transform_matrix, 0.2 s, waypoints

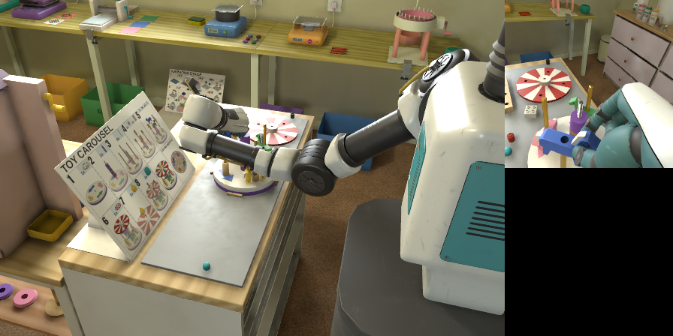R 515 -483 1008, 28 -44 -85, -71 -69 12, 5, tips 16 32 124, 17 58 126, 7 45 63, -10 43 56, -22 42 51. Base. Camera 150 540 1652, 23 -78 -58, -96 -28 0
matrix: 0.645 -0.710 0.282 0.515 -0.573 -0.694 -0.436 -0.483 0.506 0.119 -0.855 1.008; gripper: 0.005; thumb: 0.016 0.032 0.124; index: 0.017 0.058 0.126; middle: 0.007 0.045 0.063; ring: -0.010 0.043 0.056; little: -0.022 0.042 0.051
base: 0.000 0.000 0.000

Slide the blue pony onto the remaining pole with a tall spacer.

matrix: 0.645 -0.710 0.283 0.516 -0.573 -0.694 -0.435 -0.483 0.506 0.118 -0.855 1.006; gripper: 0.000; thumb: 0.018 0.047 0.119; index: 0.019 0.043 0.121
